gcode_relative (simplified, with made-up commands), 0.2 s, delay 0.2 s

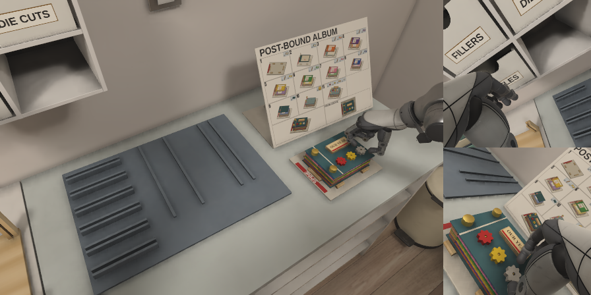R 427 -502 847, 0 1 -100, 97 23 0, 17, tips 16 27 122, 18 74 123, 7 47 80, -11 43 71. L 673 250 1166, 0 0 -100, -100 0 0, 104, tips 9 10 133, 25 -112 135, 7 -113 135, -11 -113 131. Base. Camera 253 168 1473, 51 -44 -74, -65 -76 0

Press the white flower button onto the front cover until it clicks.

T1 G91 G1 X0.0 Y0.0 Z0.0 A0.0 B0.0 C0.0 S13.0
T1 M100 (thumb) -0.2 2.9 -0.1
T1 M100 (index) 0.0 -2.9 0.1
